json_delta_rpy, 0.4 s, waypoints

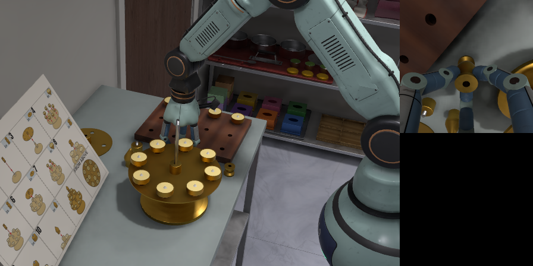R 419 -220 50, 0 0 -100, 11 99 0, 18, tips 0 -18 147, 15 9 147, -14 8 147. Base. Camera 394 942 901, -2 -82 -57, -100 -2 6

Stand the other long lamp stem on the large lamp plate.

{"arm": {"position": {"x": -0.1, "y": 0.2, "z": 22.8}, "rotation": {"roll": 0.2, "pitch": 0.2, "yaw": -0.2}, "grip": 0.00, "thumb": {"thumb_x": 0.0, "thumb_y": 13.1, "thumb_z": -6.6}, "index": {"index_x": -14.1, "index_y": -8.5, "index_z": -8.7}, "middle": {"middle_x": 15.6, "middle_y": -9.4, "middle_z": -9.5}}, "base": {"forward": -0.3, "left": 0.3, "turn_left": 0.0}}
